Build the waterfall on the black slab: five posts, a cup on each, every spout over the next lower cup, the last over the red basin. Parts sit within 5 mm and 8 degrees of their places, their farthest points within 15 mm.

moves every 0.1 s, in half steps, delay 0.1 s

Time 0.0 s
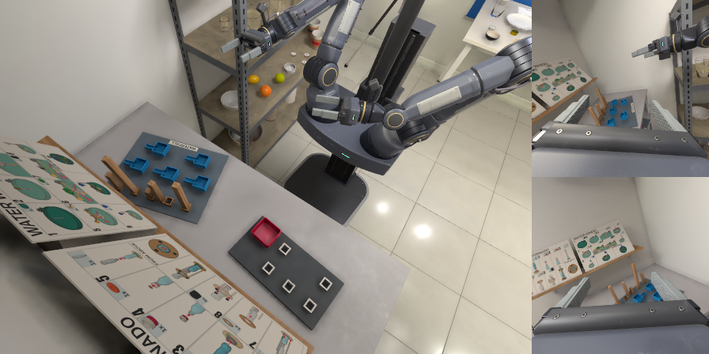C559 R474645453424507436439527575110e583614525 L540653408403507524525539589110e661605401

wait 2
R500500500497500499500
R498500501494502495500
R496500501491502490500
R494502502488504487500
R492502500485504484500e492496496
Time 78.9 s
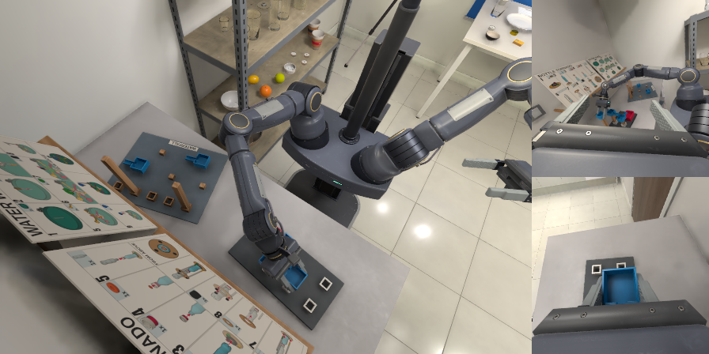C559 R529712288550575457435500424052e481665389 L627636335401507513514539591110e678621405

R499526503
R501526502
R499522503
hold
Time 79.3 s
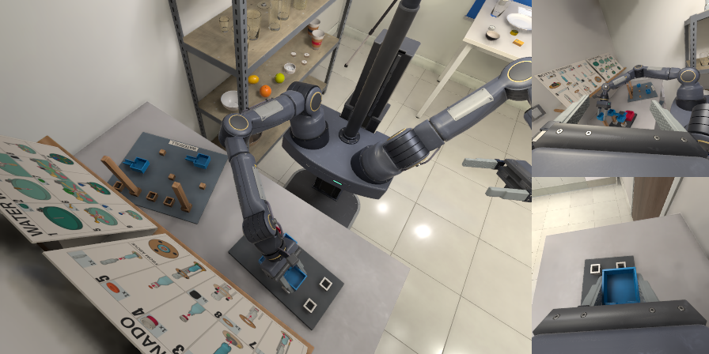C559 R529714288550575457435500424052e480666389 L627636336401507513514539591110e678621405

hold
R501522502
R501520502
R501512502
R501502502503500501516
R501500502
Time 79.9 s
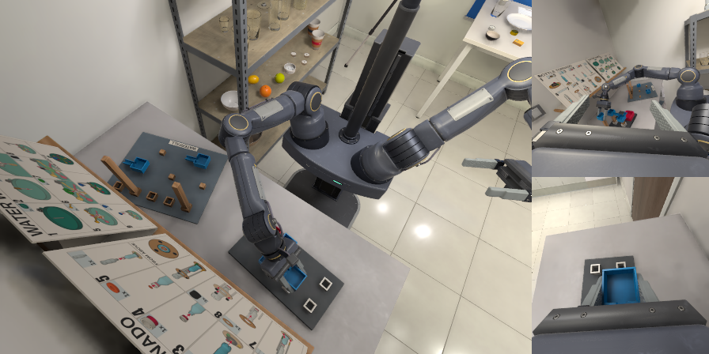C559 R529714288550575457435500424052e480667389 L627636335401507513514539591110e678621405

hold
hold
hold
hold
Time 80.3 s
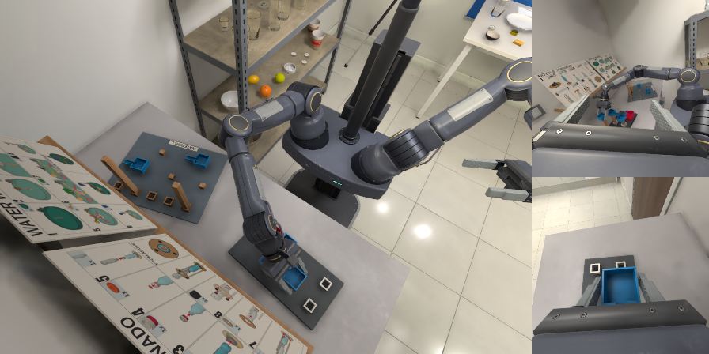C559 R529714288550576457435500424068e480666389 L627636335401507513514539591110e678621405

R499494504
R495478506
R492460509
R490444509
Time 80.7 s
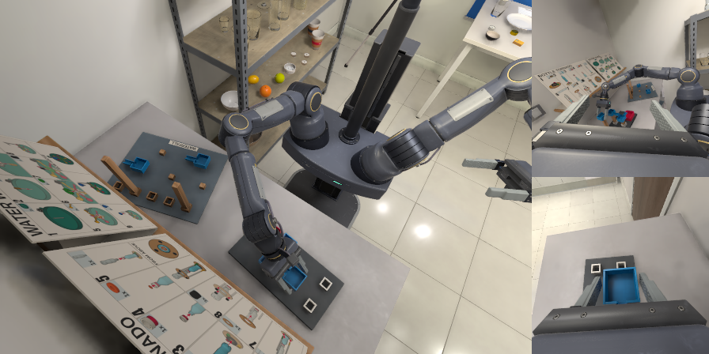C559 R529712289550576457435500424068e480666389 L627636335401507513514539591110e678621405

R489442512
R483454520500504500500
R470466530499510498480
R448474548499518498500
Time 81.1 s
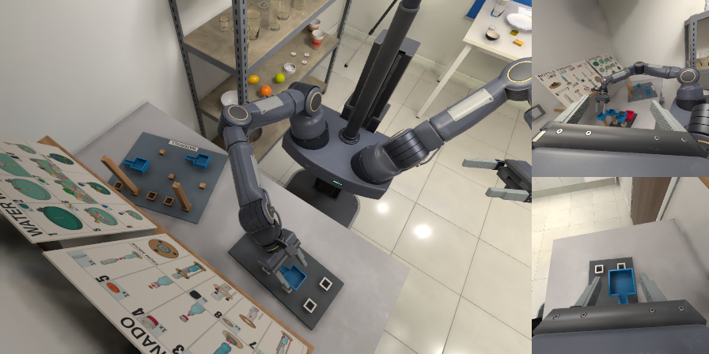C559 R526701292549576456433500426068e479660392 L627636335401507513514539591110e678621406

R432478563500522500500
R421480575500526500500
R417482576500528500500e466452600
R415484577500530500500
